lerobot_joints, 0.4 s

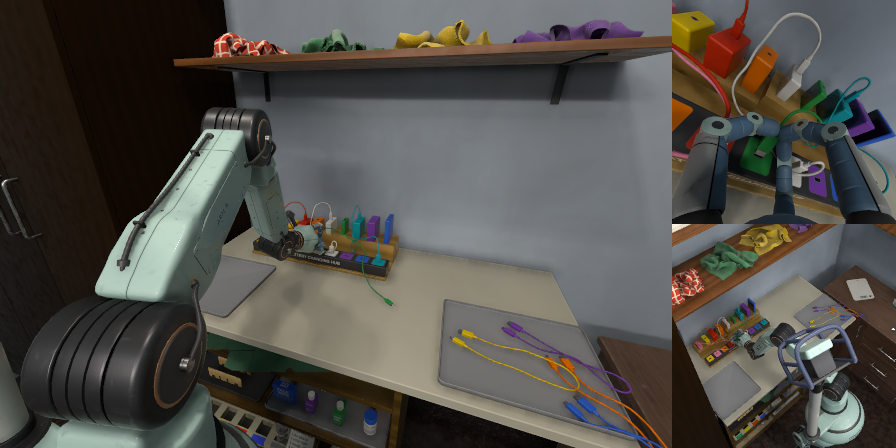R joints -16 51 101 25 -51 70, 708 123 95, 95 -6 -31, -2 -99 15, 4, tips 0 -14 133, 0 2 133, -12 7 132. Torso joints 309. Base. Camera -149 -291 551, 85 35 -40, 38 -93 0
{"j1.pos": -15.7, "j2.pos": 50.7, "j3.pos": 101.1, "j4.pos": 24.5, "j5.pos": -50.9, "j6.pos": 70.0, "grip.pos": 2, "thumb_x.pos": 0.0, "thumb_y.pos": -13.9, "thumb_z.pos": 132.5, "index_x.pos": -0.2, "index_y.pos": 1.7, "index_z.pos": 132.6, "middle_x.pos": -11.7, "middle_y.pos": 7.1, "middle_z.pos": 131.5, "t1.pos": 308.9, "forward.pos": 0.0, "left.pos": 0.0, "turn_left.pos": 0.0}

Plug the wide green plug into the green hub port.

{"j1.pos": -15.3, "j2.pos": 51.7, "j3.pos": 100.4, "j4.pos": 23.9, "j5.pos": -51.1, "j6.pos": 70.3, "grip.pos": 0, "thumb_x.pos": 0.0, "thumb_y.pos": -9.9, "thumb_z.pos": 130.4, "index_x.pos": -4.1, "index_y.pos": -2.3, "index_z.pos": 128.4, "middle_x.pos": -8.3, "middle_y.pos": 5.0, "middle_z.pos": 129.5, "t1.pos": 308.9, "forward.pos": 0.0, "left.pos": 0.1, "turn_left.pos": 0.0}
